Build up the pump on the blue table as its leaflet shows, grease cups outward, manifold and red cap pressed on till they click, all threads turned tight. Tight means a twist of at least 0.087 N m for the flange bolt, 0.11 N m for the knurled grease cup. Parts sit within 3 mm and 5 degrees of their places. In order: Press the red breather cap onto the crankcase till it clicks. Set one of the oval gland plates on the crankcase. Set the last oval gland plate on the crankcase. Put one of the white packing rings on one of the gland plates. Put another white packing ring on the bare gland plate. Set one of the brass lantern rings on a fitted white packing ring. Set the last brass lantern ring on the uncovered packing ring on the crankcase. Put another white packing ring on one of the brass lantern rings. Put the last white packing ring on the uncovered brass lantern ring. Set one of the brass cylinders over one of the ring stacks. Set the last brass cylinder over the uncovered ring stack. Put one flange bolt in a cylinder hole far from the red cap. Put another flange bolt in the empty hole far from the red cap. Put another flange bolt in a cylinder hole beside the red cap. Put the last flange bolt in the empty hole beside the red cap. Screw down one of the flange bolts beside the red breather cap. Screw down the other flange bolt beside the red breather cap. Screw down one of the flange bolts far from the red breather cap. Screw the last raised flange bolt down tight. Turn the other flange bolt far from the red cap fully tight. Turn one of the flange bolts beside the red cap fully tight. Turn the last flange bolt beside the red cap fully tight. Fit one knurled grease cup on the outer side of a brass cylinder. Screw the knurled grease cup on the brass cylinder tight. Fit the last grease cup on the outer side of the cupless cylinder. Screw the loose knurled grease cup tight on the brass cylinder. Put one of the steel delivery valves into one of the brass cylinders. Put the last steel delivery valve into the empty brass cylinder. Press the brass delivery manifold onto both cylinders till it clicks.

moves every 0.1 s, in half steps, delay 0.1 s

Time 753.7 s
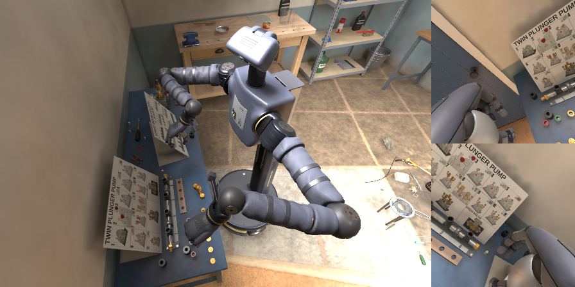C551 R448703411500600500404500471041t515519625i524575625m506575625r490541566l479539560e429655487 L479677302500600500593500536011t515472625i515435626m506457574r490460566l479461560e580646300

R551586430500488500500e507550415
R549584431500488500500
R546582435498490500500
R545578440498490500500
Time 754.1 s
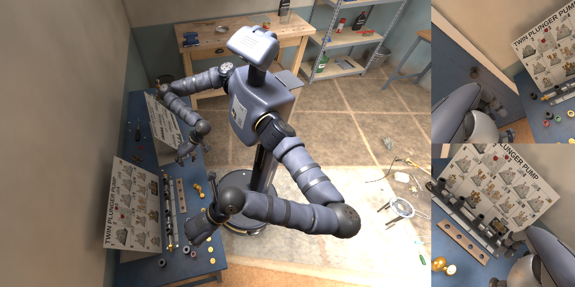C551 R459721397500600500407500463041t515519625i524575625m506575625r490541566l479539560e432666469 L479677302500600500593500536011t515472625i515435626m506457574r490460566l479461560e580646300

R538568447500492500500
R533560454500492500500
R525550464498494500500
R519542474498496500500
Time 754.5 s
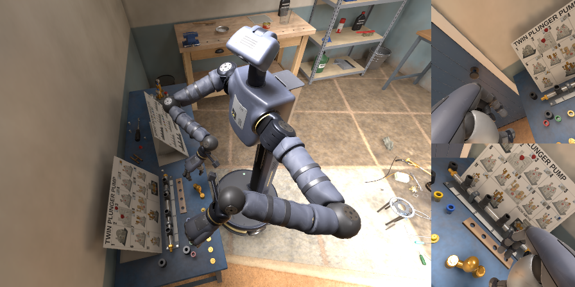C551 R466734386500600500409500458041t515519625i524575625m506575625r490541566l479539560e437675459 L479677302500600500593500536011t515472625i515435626m506457574r490460566l479461560e580646300

R511534485
R505524495500498500500
R502514500
hold
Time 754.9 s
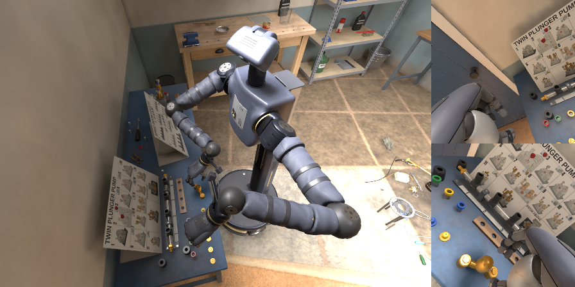C551 R467740384500600501410500457041t515519625i524575625m506575625r490541566l479539560e439678457 L479677302500600500593500536011t515472625i515435626m506457574r490460566l479461560e580646300

hold
hold
R498512490
R498526482498498498500
R501536484
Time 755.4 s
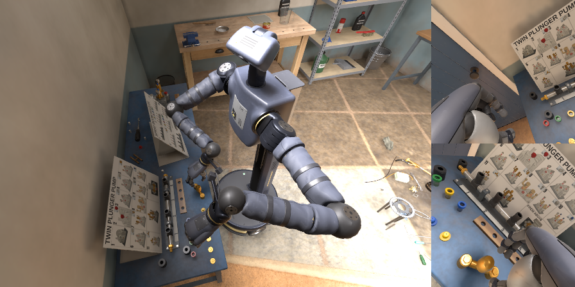C551 R467742383500600500410500456041t515519625i524575625m506575625r490541566l479539560e440680456 L479677302500600500593500536011t515472625i515435626m506457574r490460566l479461560e580646300

R502538489
R501534494
R500524498
R500512500
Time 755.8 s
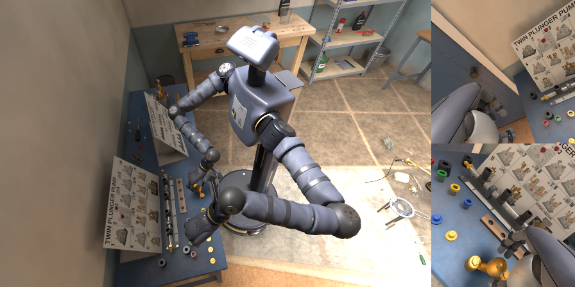C551 R467749381500600500410500456041t515519625i524575625m506575625r490541566l479539560e442683456 L479677302500600500593500536011t515472625i515435626m506457574r490460566l479461560e580646300

R500504502
hold
hold
Rt500504500i500496500m500496500
Rt500512500i500488500m500488500
